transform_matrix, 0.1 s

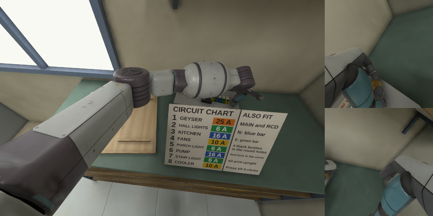R 470 -547 409, 0 0 -100, 87 -49 0, 119, tips 21 -14 152, 30 130 154, 6 130 155. L 695 -400 66, -1 1 -100, -71 70 2, 7, tips 26 -38 133, 26 -76 136, 8 -55 79. Base. Head 3 52. Camera 197 4 623, 62 3 -79, 5 -100 0
right matrix: 0.494 0.869 0.000 0.470 0.869 -0.494 0.001 -0.547 0.001 0.000 -1.000 0.409; gripper: 0.119; thumb: 0.021 -0.014 0.152; index: 0.030 0.130 0.154; middle: 0.006 0.130 0.155
left matrix: -0.700 -0.714 -0.014 0.695 -0.714 0.700 0.007 -0.400 0.005 0.015 -1.000 0.066; gripper: 0.007; thumb: 0.026 -0.038 0.133; index: 0.026 -0.076 0.136; middle: 0.008 -0.055 0.079
base: 0.000 0.000 0.000
head: 0.051 0.903

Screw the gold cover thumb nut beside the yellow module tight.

right matrix: 0.493 0.870 0.000 0.470 0.870 -0.493 -0.001 -0.547 -0.001 0.001 -1.000 0.409
left matrix: -0.700 -0.714 -0.009 0.696 -0.714 0.700 0.002 -0.399 0.005 0.008 -1.000 0.066; gripper: 0.000; thumb: 0.026 -0.044 0.131; index: 0.027 -0.069 0.134
